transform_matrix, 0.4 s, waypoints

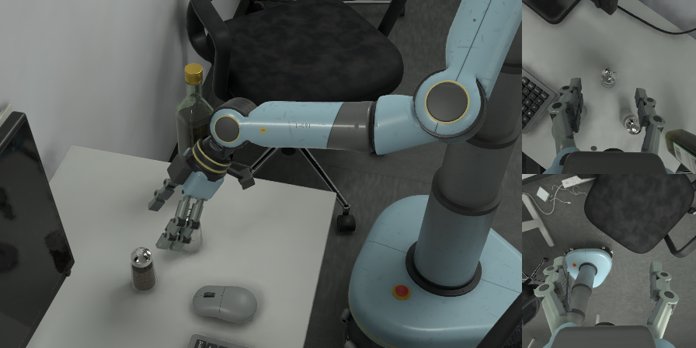R 516 -241 996, 0 0 -100, 0 -100 0, 104. L 426 650 890, 40 40 -83, 71 -70 0, 75. Camera -50 1356 1870, 27 -65 -71, -91 -41 2
right matrix: 1.000 0.000 0.001 0.516 0.000 -1.000 0.000 -0.241 0.001 0.000 -1.000 0.996; gripper: 0.104
left matrix: 0.579 0.711 0.400 0.426 0.588 -0.703 0.399 0.650 0.565 0.004 -0.825 0.890; gripper: 0.075

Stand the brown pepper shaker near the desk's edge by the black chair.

right matrix: 1.000 0.000 0.001 0.516 0.000 -1.000 0.000 -0.241 0.001 0.000 -1.000 0.961
left matrix: 0.579 0.711 0.399 0.425 0.588 -0.703 0.399 0.651 0.564 0.004 -0.826 0.856
